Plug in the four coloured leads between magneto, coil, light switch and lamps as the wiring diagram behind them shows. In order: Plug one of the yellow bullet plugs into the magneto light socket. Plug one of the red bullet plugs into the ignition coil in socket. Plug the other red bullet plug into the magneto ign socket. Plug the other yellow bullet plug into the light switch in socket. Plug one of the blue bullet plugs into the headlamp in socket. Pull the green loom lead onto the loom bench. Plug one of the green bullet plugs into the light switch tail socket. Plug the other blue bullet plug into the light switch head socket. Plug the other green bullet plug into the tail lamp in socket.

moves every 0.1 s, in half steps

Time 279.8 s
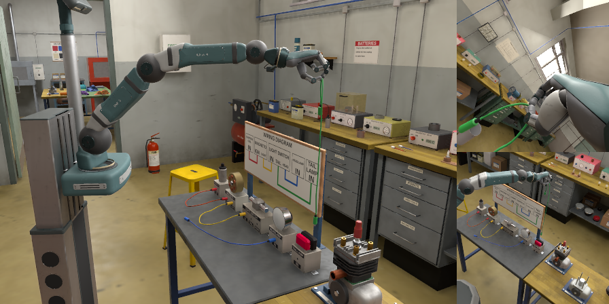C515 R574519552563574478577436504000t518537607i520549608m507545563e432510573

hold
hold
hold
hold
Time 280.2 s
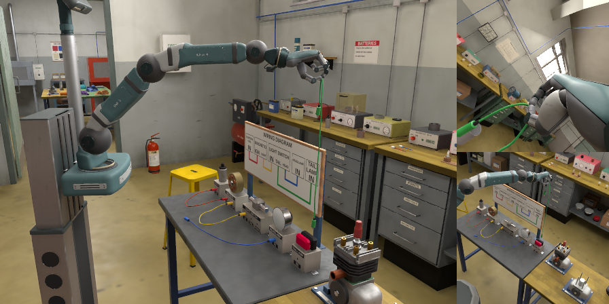C515 R574519552563574478577436504000t518537607i520549608m507545563e432510573

hold
hold
hold
hold
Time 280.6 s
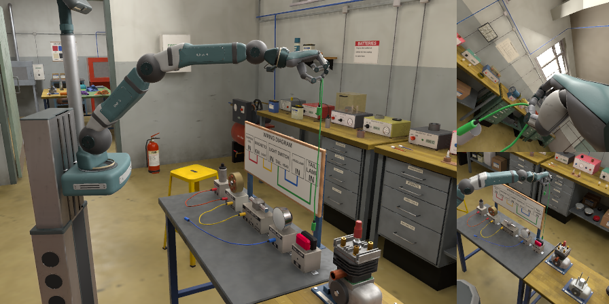C515 R574519552563574478577436504000t518537607i520549608m507545563e432510573

hold
hold
hold
hold
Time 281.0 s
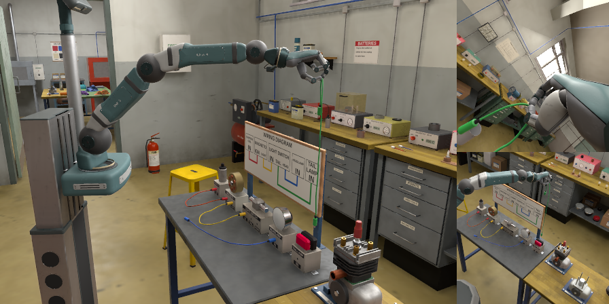C515 R574519552563574478577436504000t518537607i520549608m507545563e432510573

hold
hold
hold
hold
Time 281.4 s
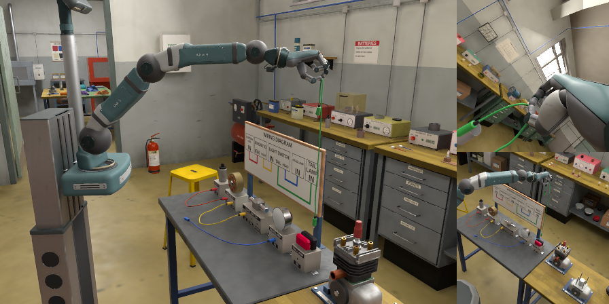C515 R574519552563574478577436504000t518537607i520549608m507545563e432510573

hold
hold
hold
R498498496
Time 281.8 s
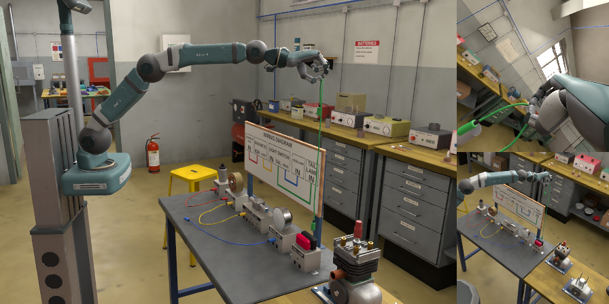C515 R574519552563574478577436504000t518537607i520549608m507545563e432510573

R495498493
R489494489500502502500
R481492484500502504500
R474490477502504504500
